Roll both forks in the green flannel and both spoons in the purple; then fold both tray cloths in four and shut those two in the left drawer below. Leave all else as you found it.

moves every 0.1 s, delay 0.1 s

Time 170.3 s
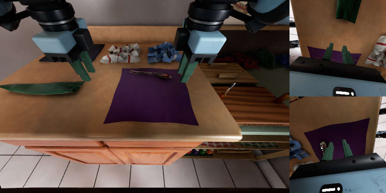C548 R529544310500600509498509400029e600506281 L457546314500600509502491600029e391509276 E500549

B501481500
B500484500
B500487500
B500491500
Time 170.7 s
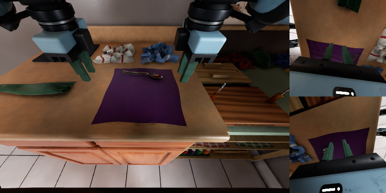C548 R529544310500600509498509400029e600506281 L457546314500600509502491600029e391509276 E500549

B500494500
hold
hold
hold
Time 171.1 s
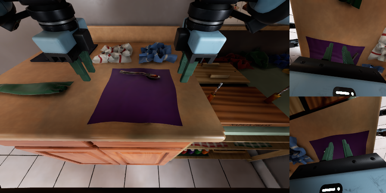C548 R529544310500600509498509400029e600506281 L457546314500600509502491600029e391509276 E500549

R500500503500502500500 L501500502500498500500
R500501505500506500500 L503500505500494500500
R499501508500510500500 L504501507500490500500
R499501510499514501500 L505502509500486499500
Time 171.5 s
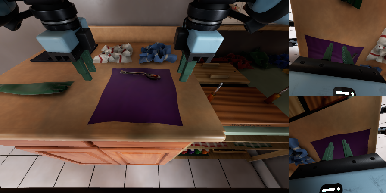C548 R528545312501600508489509401029e599506281 L458546316500600509494491599029e392508277 E500549

R499501512499516501500 L506502510500484499500
R499502513499517501500 L506501511499483499497
R499501513500517501500 L507501511499483499500
R499501513500517501500e493495501 L507501511500482499500
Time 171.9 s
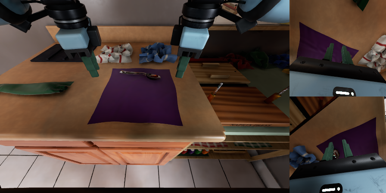C548 R528545318501600507465507407029e596506282 L461546320499600507469493595026e397508280 E500549

R499501512499517501500 L506501511500482499500
R499501512499518500500 L506501512500483499500e511495504
R499501513500518500500 L507502512500483499500
R499501513500517501500 L507501511500483499500
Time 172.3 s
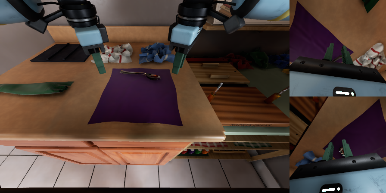C548 R527546323502600505441506419029e593505283 L463547325499600506445495583026e401506282 E500549

R499501513500517501500 L507501511500483499500
R498501513499517501500 L507501511500483500497
R498501513499517501500 L506501511500483500500
R499502513500517501500 L506501511500483499500
